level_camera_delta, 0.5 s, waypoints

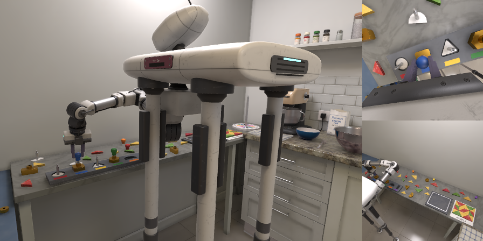R -479 364 990, -15 97 21, 84 1 54, 28. Base. Camera 1320, 0 19 98, 100 -2 0

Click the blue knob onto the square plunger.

R500511500500500500472 B500500500
